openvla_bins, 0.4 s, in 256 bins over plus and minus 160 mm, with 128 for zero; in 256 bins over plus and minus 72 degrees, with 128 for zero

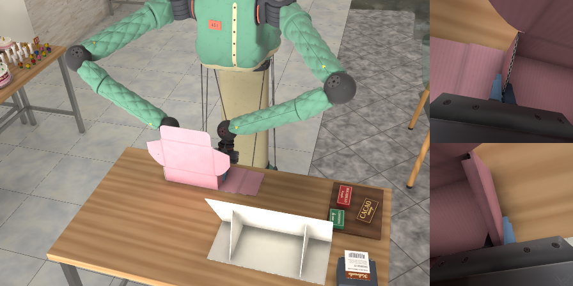R -182 97 2089, 6 79 61, -94 -16 30, 9. L 35 148 1994, -9 97 22, -94 -15 30, 2. Base. Camera 1346, -6 -79 -61

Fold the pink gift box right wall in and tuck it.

128 128 128 128 128 128 0 128 127 127 128 128 128 59 128 128 128
